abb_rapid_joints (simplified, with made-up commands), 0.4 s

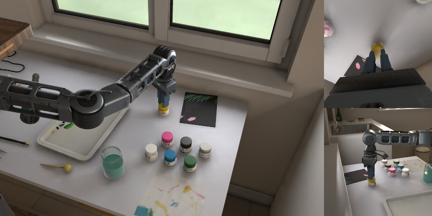R joints 82 78 -82 69 76 -93 18, 736 -511 65, 0 0 -100, 53 85 0, 18. Torso joints 230. Camera -164 -840 932, 68 25 -68, 35 -94 0
MoveAbsJ [81.9,78.3,-82.4,68.8,76.4,-92.8,17.6], v10, fine, tool0;
g_MoveTo 18.3;
Set_torso [230.3];

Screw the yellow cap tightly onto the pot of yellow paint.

MoveAbsJ [81.7,77.5,-82.9,68.3,75.9,-92.1,12.7], v20, fine, tool0;
